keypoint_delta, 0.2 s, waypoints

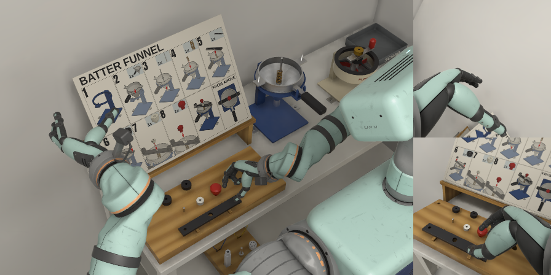R 46 1114 800, -43 86 -28, -54 0 84, 22, tips 12 15 105, 13 63 106, 6 36 62. L -214 679 645, 0 5 100, 99 -14 0, 81, tips 13 10 103, 18 -89 104, 3 -89 105. Base. Camera 1230, -1 75 66, 100 1 0

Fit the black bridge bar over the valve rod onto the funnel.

R481523482500499501503499493t500500500i500499500m500500500 L500500500500500500500500500 B500500500
